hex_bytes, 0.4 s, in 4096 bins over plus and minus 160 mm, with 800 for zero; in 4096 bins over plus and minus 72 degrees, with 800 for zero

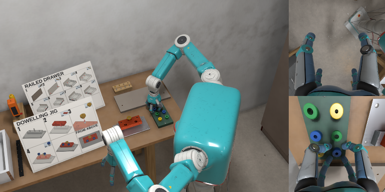R -12 1519 1418, 0 100 0, -91 0 41, 38, tips 0 -26 123, 25 0 123, 0 25 123, -25 0 123. L -165 1213 795, 0 100 0, 32 0 95, 126, tips 0 73 123, 73 0 123, 0 -73 123, -73 0 123. Base. Camera 1560, -3 70 71, 100 5 0

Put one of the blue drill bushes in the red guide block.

800800800800800800C868008418037AA8008038007B9803844800803800800800800800800000800800800800800800800800800800800800800800800
